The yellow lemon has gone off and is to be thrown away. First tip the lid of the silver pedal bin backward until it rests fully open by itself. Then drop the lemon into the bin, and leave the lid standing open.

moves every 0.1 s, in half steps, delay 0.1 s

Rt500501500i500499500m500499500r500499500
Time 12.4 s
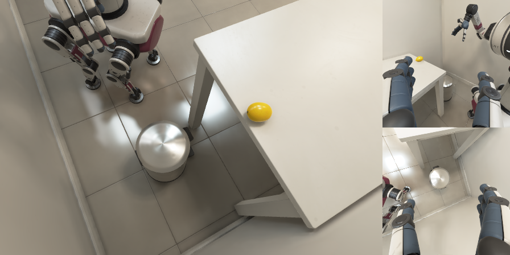C570 R461590338534592480520472406126t500425645i523574647m500574647r477574647e379585340 L551590465459509409409507541126t500576645i523426647m500426647r477426647e530570582

R509506495504496499500t500509500i500491500m500491500r500491500
R520516487511488498500t500512500i500488500m500488500r500488500e486494508
R535530479519478494500t500511499i500489499m500489499r500489499e485492511
R548540472527470491500t500508499i500490499m500490499r500490499e499496501
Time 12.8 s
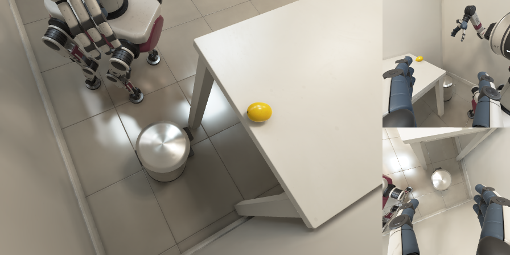C570 R464592336536593488526478406111t500434646i523563647m500563647r477563647e378584340 L552590465459509409409507541126t500576645i523426647m500426647r477426647e530570582

R556548467530468488500t500507500i500489500m500489500r500489500
R562554464530466488500t500506500i500488500m500488500r500488500
R566558463532466487500t500507500i500495500m500495500r500495500
R569564463532466487500t500507499i500495500m500495500r500495500e549500465
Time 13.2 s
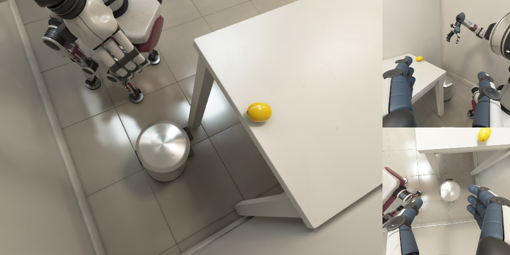C570 R476602330542589518547495412090t500442645i523550647m500550647r477550647e380584339 L551589465459509409409507541126t500576645i523426647m500426647r477426647e530570582

R572570463530470485500t500508499e558498462
R573574464527472483500t500501500i500496500m500496500r500496500
R570578467525478482500t500512501i500491500m500491500r500491500
R570582470522484482500t500501500i500499500m500499500r500499500
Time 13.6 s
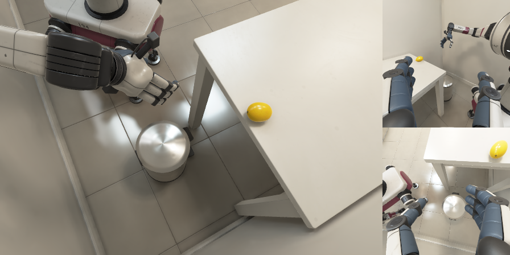C570 R491617323544577546566508425081t500448645i523546647m500546647r477546647e392582331 L551590465459509409409507541126t500576645i523426647m500426647r477426647e530569582

R566586474516492482500t500513499i500496500m500496500r500496500
R562588478511500482500t500499499i500504500m500504500r500504500
R556592486505512482500
R551596493498524483500i500504500m500504500r500504500
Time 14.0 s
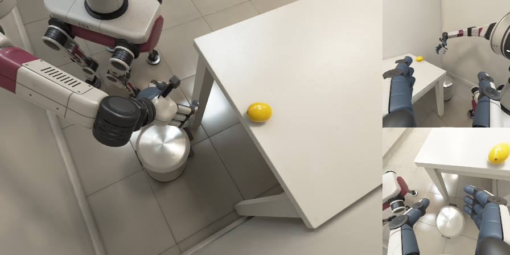C570 R506637318552564556569507428074t500454645i523545647m500545647r477545647e409579324 L552590465459509409409507541126t500576645i523426647m500426647r477426647e530569582

R540600501489532485500
R529604508482538487500
R521606516475538491500
R512606522469536496500
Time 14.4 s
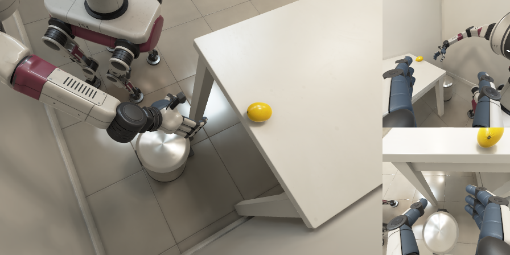C570 R513656319567563538552495415077t500452645i523547647m500547647r477547647e410580324 L551589465459509409409507541126t500576645i523426647m500426647r477426647e530569582

R506586521470528498500
R499556517479518501500
R498536513486512502500
R500530511489508500500
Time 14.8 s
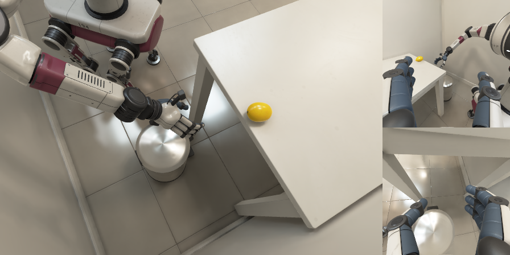C570 R514673322572568512536478409077t500452645i523547647m500547647r477547647e412581323 L551589465459509409409507541126t500576645i523426647m500426647r477426647e530569582

R501532513489508500500
R498530510489508502500e527496491
R497532508486510502500e536490491
R497550517477514505500
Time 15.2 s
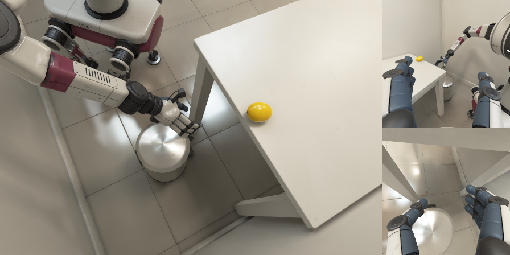C570 R514678324572569503531471409077t500452645i523547647m500547647r477547647e415581323 L551589465459509409409507541126t500576645i523426647m500426647r477426647e530569582

R491580528467518509500
R486590532459522511500
R483588535457522513500
R480586538458520514500
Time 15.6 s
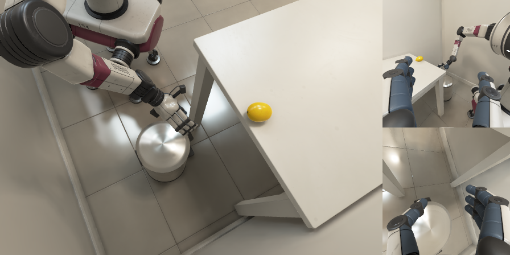C570 R511696329566570473521448417077t500452645i523547647m500547647r477547647e446584322 L551589465459509409409507541126t500576645i523426647m500426647r477426647e530569582

R480586538457518515500
R479580536460518516500
R480572535464516514500
R485552528473512512500
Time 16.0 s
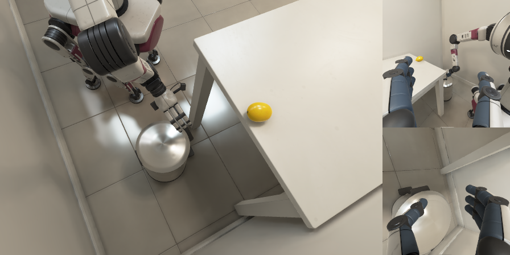C570 R506713336554564446518428432077t500452645i523547647m500547647r477547647e469603333 L552590465459509409409507541126t500576645i523426647m500426647r477426647e530569582

R489532518483508508500
R495516510491506505500
R497510503
R500504500
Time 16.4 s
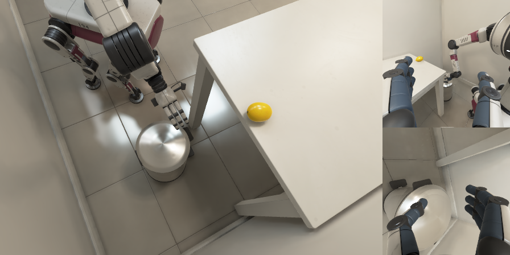C570 R505717338549562438518424438077t500452645i523547647m500547647r477547647e473610339 L551589465459509409409507541126t500576645i523426647m500426647r477426647e530569582

hold
R499500501500500500500
hold
R501504501
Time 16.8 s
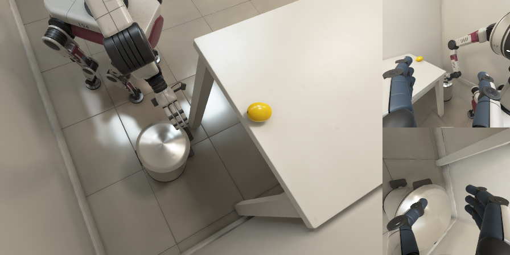C570 R505717338549562438518424438077t500452645i523547647m500547647r477547647e473610339 L551590465459509409409507541126t500576645i523426647m500426647r477426647e530569582

R508522506
R517544512
R525566515
R528582515
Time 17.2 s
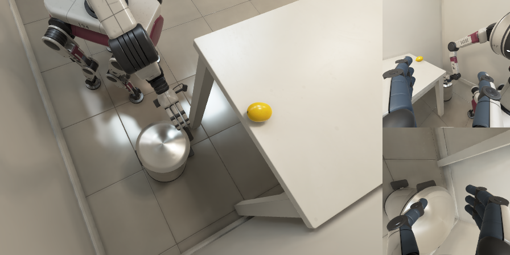C570 R508726340549562438518424438077t500452645i523547647m500547647r477547647e476617345 L552590465459509409409507541126t500576645i523426647m500426647r477426647e530569582

R524584511
R520580504500500500500
R519570491
R520558481
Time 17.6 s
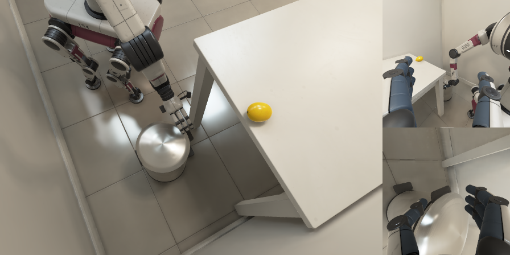C570 R512741341549561438518423438077t500452645i523547647m500547647r477547647e477628354 L551590465459509409409507541126t500576645i523426647m500426647r477426647e530569582

R524538473
R525520468
R525506468
R521496472
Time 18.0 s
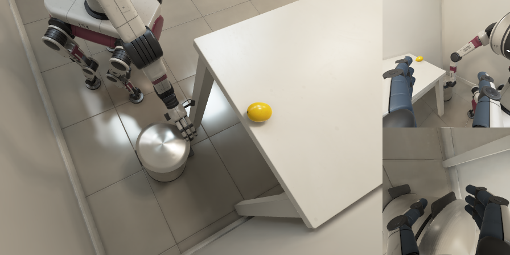C570 R518749334549561438518423438077t500452645i523547647m500547647r477547647e476635361 L551589465459509409409507541126t500576645i523426647m500426647r477426647e530569582

R513480485
R506464495e505468465
R500450497
R496438496500502500500
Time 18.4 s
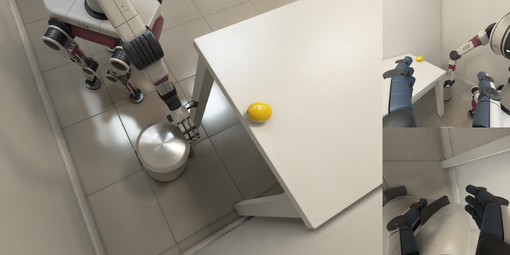C570 R519742332549562438518424438078t500451645i523547647m500547647r477547647e477629355 L552590465459509409409507541126t500576645i523426647m500426647r477426647e530570582

R489426494500508500500
R481416491500512500500
R474410486500514500500t500501501
R467408482500516500500
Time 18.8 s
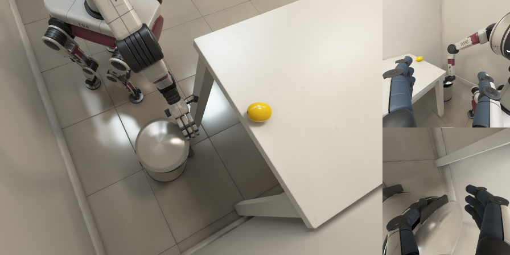C570 R516725331544562435514424437079t500451645i523547647m500547647r477547647e477614343 L552590465459509409409507541126t500576645i523426647m500426647r477426647e530570582

R460408480500516500500e468432445
R455410479499518501500
R449414474499518501500
R444420473500516500500
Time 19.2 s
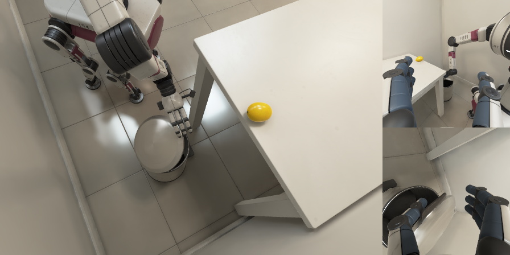C570 R506706326536562430506424436079t500451645i523547647m500547647r477547647e469600332 L552590465459509409409507541126t500576645i523426647m500426647r477426647e530569582

R437426468499516499500t500502500
R433430467499516499500
R429438465499518501500
R425444463499518501500e406460470
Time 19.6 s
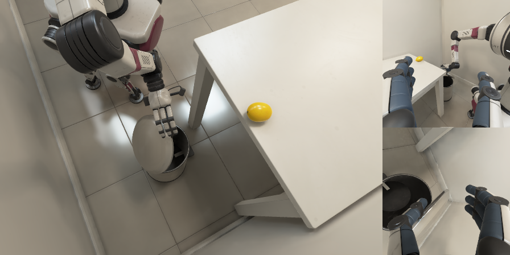C570 R492691319527561426498424436078t500451645i523547647m500547647r477547647e455588324 L551590465459509409409507541126t500576645i523426647m500426647r477426647e530569582

R422452461500516500500
R421460459500516500500
R423468462499514501500t500501499
R426476465499514501500
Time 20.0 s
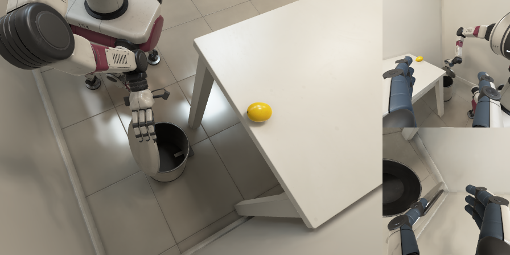C570 R475682311519562424491424436077t500452645i523547647m500547647r477547647e432582321 L552590465459509409409507541126t500576645i523426647m500426647r477426647e530570582

R436484469499512499500
R442490473499510499500
R450494476499508501500
R455496479
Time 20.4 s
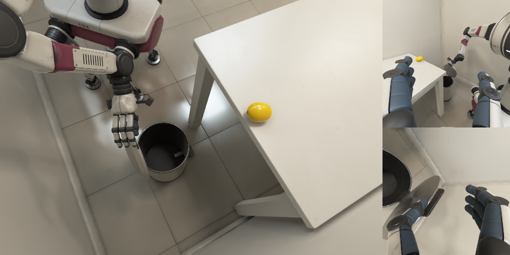C570 R463679305513562422486423437077t500453644i523547647m500547647r477547647e411583324 L551590465459509409409507541126t500576645i523426647m500426647r477426647e530570582

R462496480500502500500t500499500
R468496483500502500500
R479498489
hold
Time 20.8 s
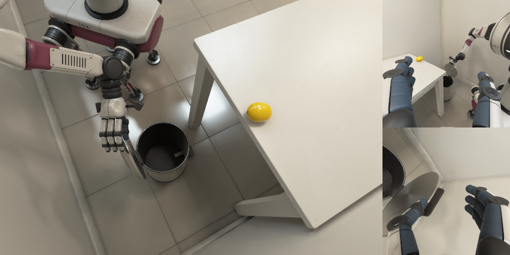C570 R456679302511562422485424437077t500452644i523547647m500547647r477547647e399585328 L551589465459509409409507541126t500576645i523426647m500426647r477426647e530569582

hold
hold
hold
R521488511t500496501i500503500m500503500r500503500
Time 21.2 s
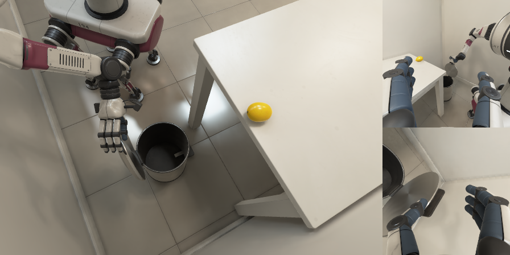C570 R456679302511562422485423437077t500452644i523547647m500547647r477547647e398585328 L551590465459509409409507541126t500576645i523426647m500426647r477426647e530569582

R543474520501500499500t500488501i500512500m500512500r500512500
R564458525503498497500t500482500i500517500m500517500r500517500
R577446527504494496500t500483500i500515500m500515500r500515500
R586438521509490495500i500511500m500511500r500511500
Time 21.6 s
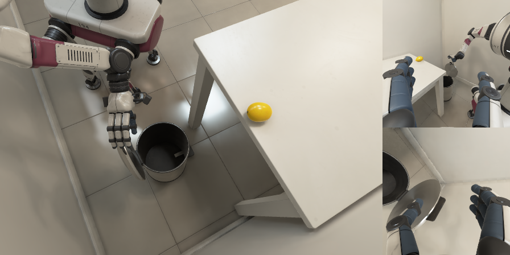C570 R468670307514563424485425436108t500437645i523562647m500562647r477562647e403584326 L551589465459509409409507541126t500576645i523426647m500426647r477426647e530569582

R586434516513488493500t500493500
R584432514513486491500
R584434514513484491500
R587434512513484491500
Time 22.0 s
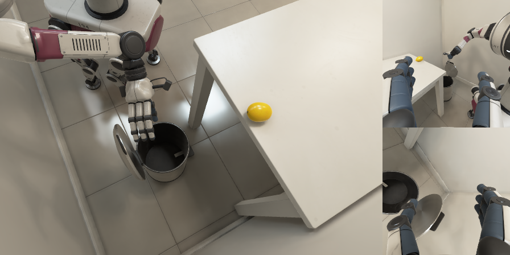C570 R487657310525569432488432428120t500430645i523568647m500568647r477568647e404584326 L551589465459509409409507541126t500576645i523426647m500426647r477426647e530569582

R587434512514484492500
R587438512516482491500
R590440512515482489500
R593444512515482489500t500501500
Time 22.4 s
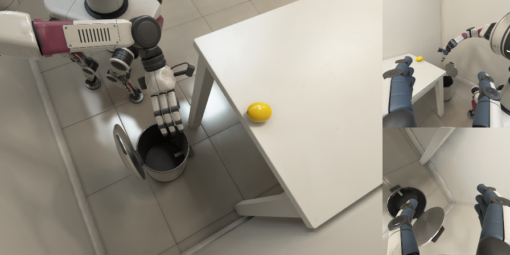C570 R503645312536573442493440420121t500430645i523568647m500568647r477568647e408582324 L551590465459509409409507541126t500576645i523426647m500426647r477426647e530570582

R594446513517482489500
R594450513519480488500
R596452512519480488500
R596454512519478488500
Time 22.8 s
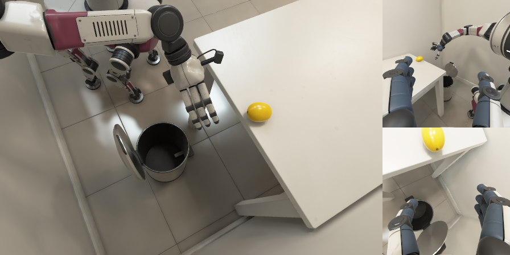C570 R524634316548576457500451413120t500431645i523568647m500568647r477568647e418576322 L551590465459509409409507541126t500576645i523426647m500426647r477426647e530569582

R596456512519478488500
R593460512517480486500
R583468510516482488500
R559478508512486492500
